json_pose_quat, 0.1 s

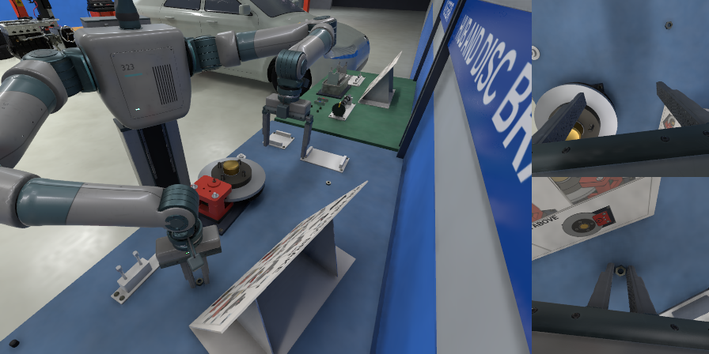R 654 -144 15, 0 0 -100, -34 -94 0, 23. L 500 271 180, 0 0 -100, 92 39 0, 126. Base. Camera 1006 -225 607, -60 50 -62, 62 78 2
{"right": {"position": [0.654, -0.144, 0.015], "rotation": [0.000, -0.985, 0.170, 0.001], "gripper": 0.023}, "left": {"position": [0.500, 0.271, 0.180], "rotation": [0.000, -0.553, -0.833, 0.000], "gripper": 0.126}, "base": [0.000, 0.000, 0.000]}

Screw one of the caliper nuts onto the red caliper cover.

{"right": {"position": [0.653, -0.144, 0.016], "rotation": [0.000, -0.986, 0.167, 0.002], "gripper": 0.000}, "left": {"rotation": [0.001, -0.553, -0.833, 0.000]}}
